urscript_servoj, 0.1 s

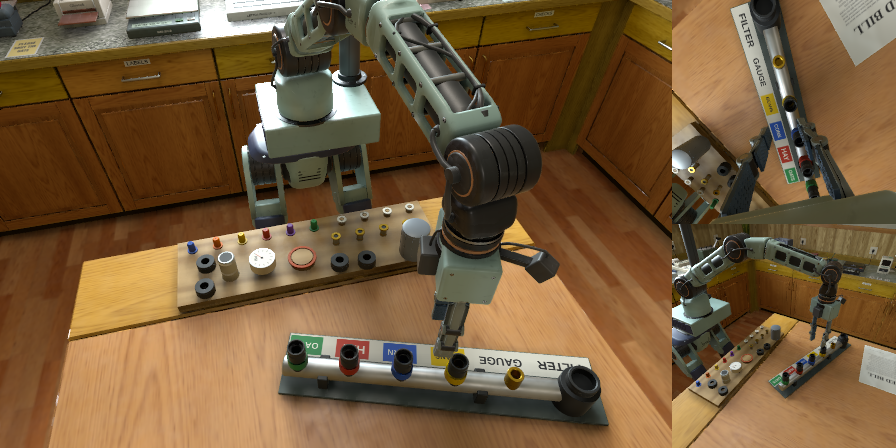R joints -6 51 0 51 -1 78 -64, 676 74 147, -1 0 -100, 94 -33 -1, 46. Torso joints 354. Base. Camera 976 -138 694, -69 15 -71, 23 97 -2
servoj([-0.1121, 0.8962, 0.0080, 0.8855, -0.0095, 1.3676, -1.1125])
rq_move(170)
set_torso([0.354])
set_base([0.000, 0.000, 0.0000])

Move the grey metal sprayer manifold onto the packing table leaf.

servoj([-0.1102, 0.9131, 0.0100, 0.8661, -0.0073, 1.3684, -1.1132])
